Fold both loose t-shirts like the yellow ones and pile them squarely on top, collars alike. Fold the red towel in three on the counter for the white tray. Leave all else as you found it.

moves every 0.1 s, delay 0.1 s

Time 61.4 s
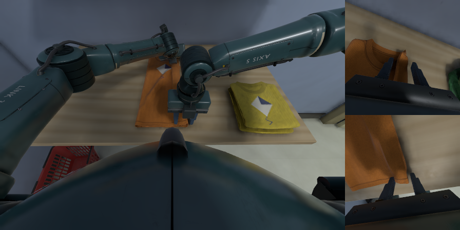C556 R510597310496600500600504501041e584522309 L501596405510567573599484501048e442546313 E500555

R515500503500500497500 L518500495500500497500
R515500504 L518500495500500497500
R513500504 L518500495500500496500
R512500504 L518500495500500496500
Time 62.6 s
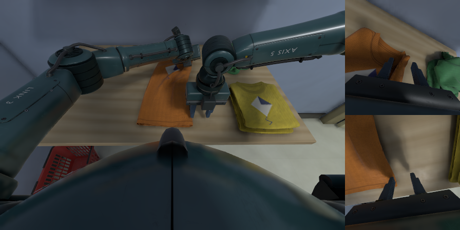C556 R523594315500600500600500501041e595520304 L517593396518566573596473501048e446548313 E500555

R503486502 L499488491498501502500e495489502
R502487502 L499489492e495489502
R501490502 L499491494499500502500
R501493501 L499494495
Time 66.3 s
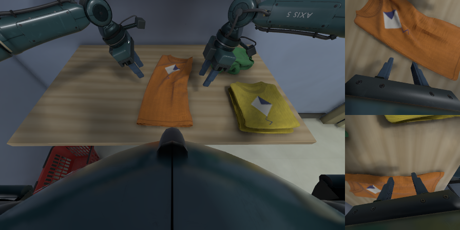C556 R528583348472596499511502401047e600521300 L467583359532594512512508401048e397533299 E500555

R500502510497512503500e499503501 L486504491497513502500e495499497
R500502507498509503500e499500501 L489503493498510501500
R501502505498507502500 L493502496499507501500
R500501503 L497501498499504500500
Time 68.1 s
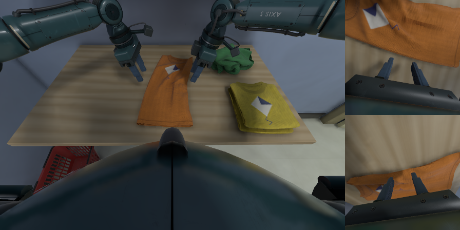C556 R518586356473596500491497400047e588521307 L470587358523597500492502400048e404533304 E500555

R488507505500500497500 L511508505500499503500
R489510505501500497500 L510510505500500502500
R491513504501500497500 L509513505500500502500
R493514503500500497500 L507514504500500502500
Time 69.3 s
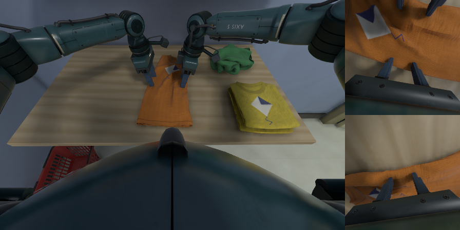C556 R510596360482598500492498400050e575525312 L478597362517599500493501400048e415537309 E500555

hold
R500500500500500500504
hold
hold
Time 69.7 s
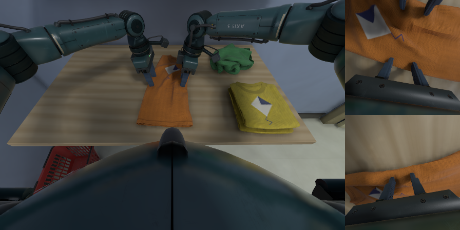C556 R510596360482598500492498400044e575525312 L478597362517599500493501400048e415537309 E500555

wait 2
R500501500 L500502500
R500503500 L500503500
R500504500 L500503500
R499504500 L501503500
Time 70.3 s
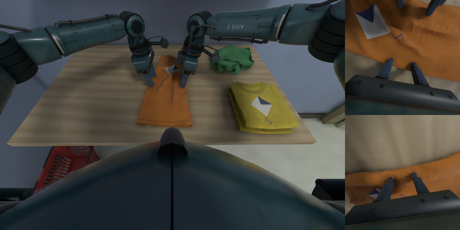C556 R510596360482598500492498400050e575526312 L478597362517599500493501400048e415537309 E500555

R499503500 L501504500
R500503500
R500504500 L500503500
R499504500
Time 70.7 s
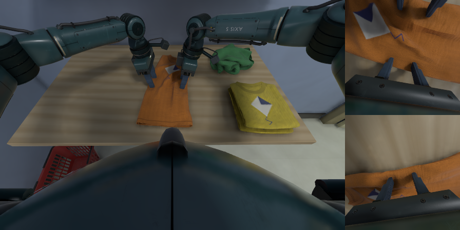C556 R510598360482598500492498400050e575526312 L478598362517599500493501400048e416538309 E500555

R499504500 L500503500
R500504500
hold
R500504500500500500494 L500503500500500500497
hold
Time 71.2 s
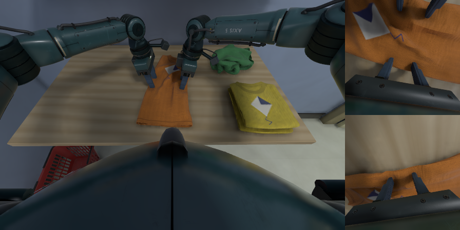C556 R509599360482598500492499400050e575527313 L478599362517599500493502400048e416538309 E500555

L500503500
L500503500
R500504499499499500496 L500504500500500500495
hold
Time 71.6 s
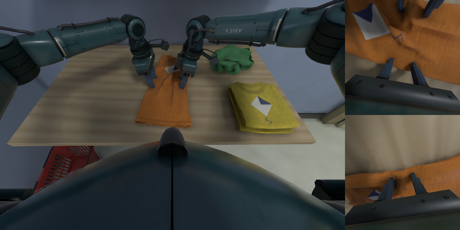C556 R509599360482598501492500400044e575527313 L478599362517599500493502400045e416538309 E500555

hold
hold
R499505499499500500495 L500503501500500500496
hold
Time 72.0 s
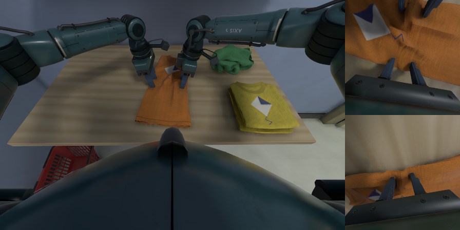C556 R509599360482598501492500400037e575527313 L478599362517599500493502400037e416538309 E500555

R500504499499500500496 L500503500500500500495
L500504500
hold
hold
R500505499499500500495 L500504500500500501496
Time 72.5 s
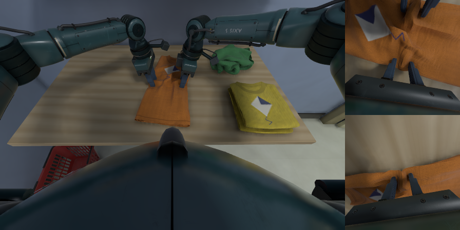C556 R509599360482598501492500400032e575527313 L478599362517599501493502400032e416539309 E500555

hold
R500504499499500500495 L500503500500500500495
hold
R500505499499500499495 L500504501499500500496
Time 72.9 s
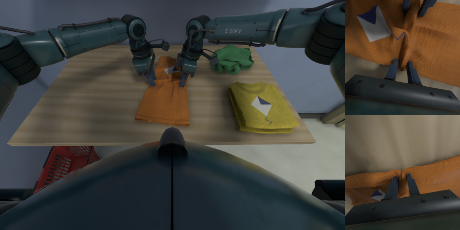C556 R509599360482598501492500400024e575527313 L478599362517599501493502400024e416538309 E500555

hold
R500504499499500500496 L500504500500500500495
hold
R500504499499500500494 L500504500500500500495
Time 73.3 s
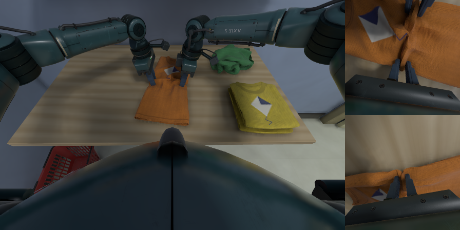C556 R509599360483598501492499400016e574527313 L478599362517599500493502400016e416539309 E500555

hold
R500505499499500500497 L500504500500500500496
hold
R500504500499500500496 L500504501500500500497
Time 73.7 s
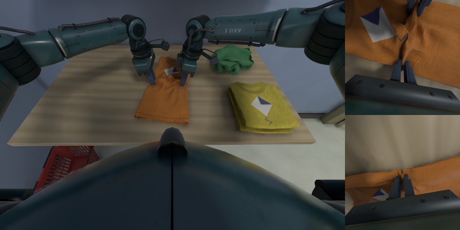C556 R509599360482598500492499400010e574527313 L478599362517599500493502400008e416539309 E500555

hold
R500505499
hold
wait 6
R501502497500500500500 L500502498
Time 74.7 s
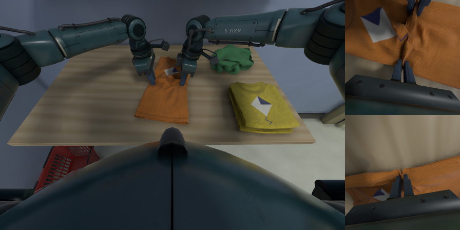C556 R509599360482598500492499400008e574527313 L478599362517599501493502400007e416539309 E500555

R501500495501500500500 L500499495502500500500
R502496493503499500500 L499495492503500500500
R502492490504499499500 L499491489504500499500
R502487489505499499500 L500487488505499499500
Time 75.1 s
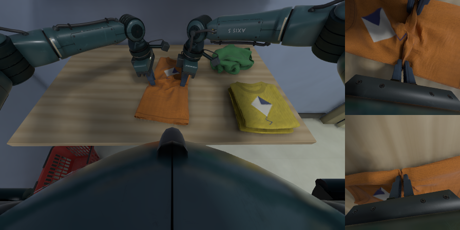C556 R510597357482598503493502400007e577525312 L478598360517599504493505400007e413538308 E500555

R502485490506499500500 L500484488505499500500
R502483491506499500500 L500483489505499500500
R502483492505499500500 L500482491505499499500
R501482493505499500500 L500482492505499499500
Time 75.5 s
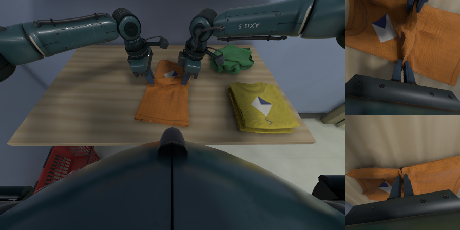C556 R511591353483598511495510401007e582520309 L478591355517598512494513401007e408535306 E500555

R502480494506499500500 L501480492506499500500
R502479494506499500500 L501480492506499500500
R502479495506499500500 L502480492505499500500
R502480496506499500500 L501479494505499500500e495487496
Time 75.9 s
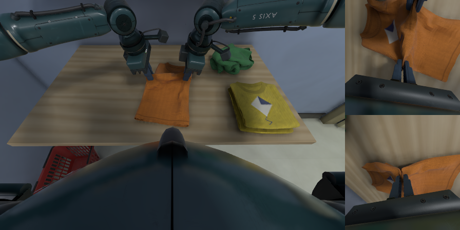C556 R512582351482596520496519402007e586514306 L478582351517596520496521402007e404531303 E500555

R502480496505500500500 L501479495505499500500e496486496
R502479497505499499500 L502479496504499500500
R502479497504499499500 L502480496504500500500
R502479498504499500500e504487493 L502479497504500500500
